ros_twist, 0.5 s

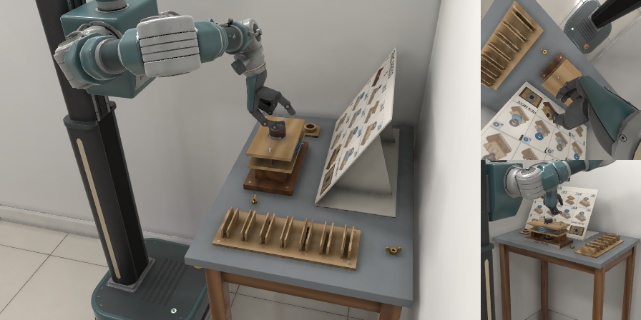R 481 3 971, 81 10 -58, -57 -7 -82, 31, tips 15 24 124, 23 70 126, 6 70 126, -10 40 66, -21 39 60. Base. Camera 731 -985 1540, -29 77 -56, 95 32 -5

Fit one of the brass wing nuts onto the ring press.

twist: {linear: {x: 0.000, y: -0.001, z: -0.001}, angular: {x: 0.00, y: 0.00, z: 0.00}}
gripper: {position: 0.052}
thumb: {thumb_x: 0.000, thumb_y: -0.054, thumb_z: 0.002}
index: {index_x: -0.009, index_y: 0.050, index_z: 0.002}
middle: {middle_x: -0.002, middle_y: -0.051, middle_z: -0.063}
ring: {ring_x: 0.000, ring_y: 0.000, ring_z: 0.000}
little: {little_x: 0.000, little_y: 0.000, little_z: 0.000}
cmd_vel: {linear: {x: 0.001, y: -0.001}, angular: {z: 0.000}}
